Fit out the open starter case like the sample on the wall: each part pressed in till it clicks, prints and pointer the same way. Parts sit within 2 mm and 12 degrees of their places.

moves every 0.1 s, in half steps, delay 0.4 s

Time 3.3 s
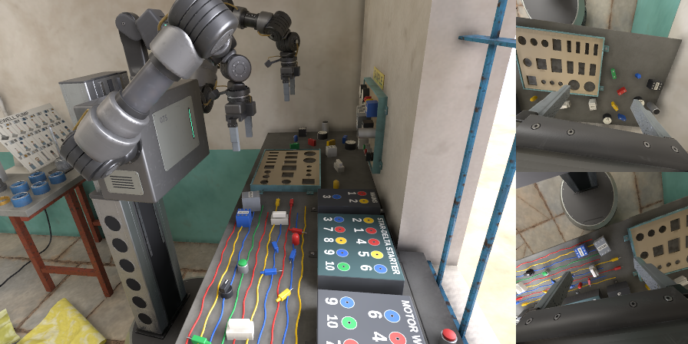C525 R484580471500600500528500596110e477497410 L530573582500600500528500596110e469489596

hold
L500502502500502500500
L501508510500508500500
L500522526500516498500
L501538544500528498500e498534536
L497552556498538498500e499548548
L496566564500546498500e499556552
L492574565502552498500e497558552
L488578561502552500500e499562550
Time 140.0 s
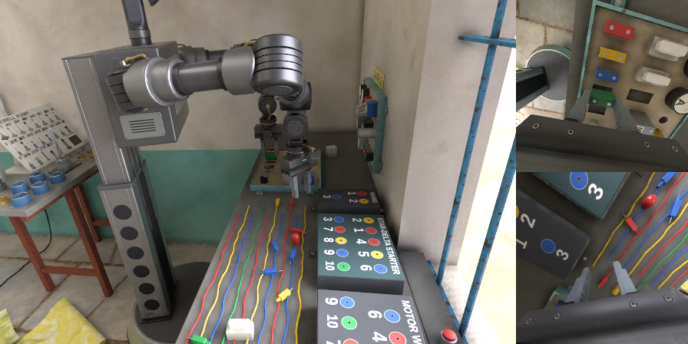C525 R525620454505600495419501441040e510519411 L505626550499600500599501483041e500529604

R484534427
R492530461
R498518487
R499508497
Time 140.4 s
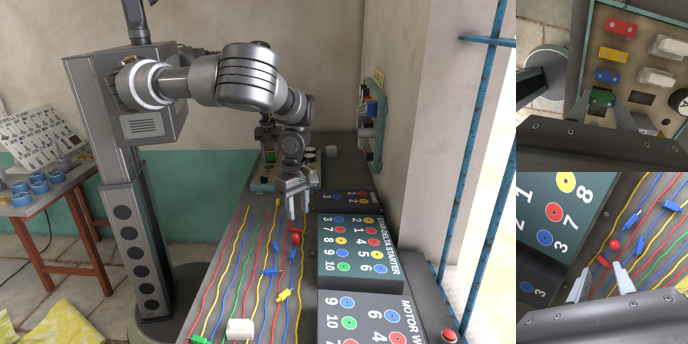C525 R519622428501600499418500443040e496521386 L505628550500600500599500483041e500531604

hold
hold
R496508501 L499504502
R495516503 L499508502
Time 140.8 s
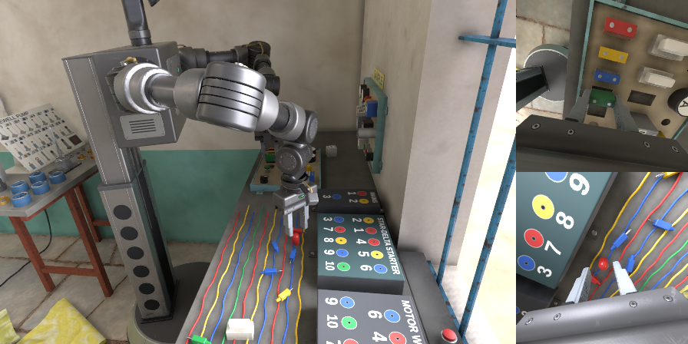C525 R518627421500600500417500444040e489526378 L505628550500600500599500483041e500531604

R495524503 L499514502
R497528501 L499518502
R497528501 L499524502
R500522500500500500469 L500526500
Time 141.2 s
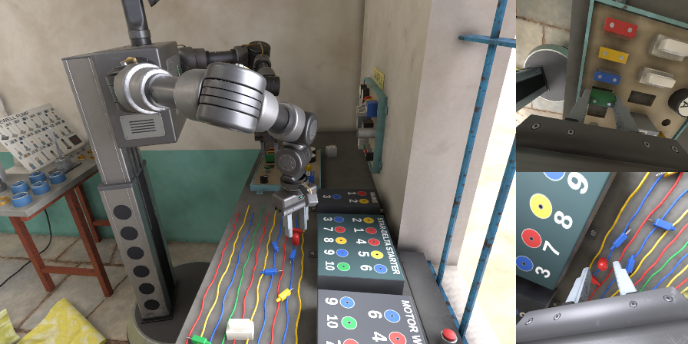C525 R517628421500600500417500444040e489527378 L505628551500600500599500483041e500531604

R500512500 L500524500
hold
R502502501 L497512501
L497500501
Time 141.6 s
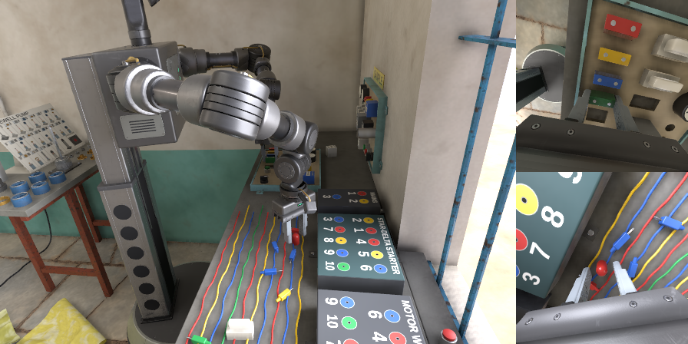C525 R517634421500600500417500444040e490530379 L505631551500600500599500483041e500534604

L497498501
hold
L498496499
hold
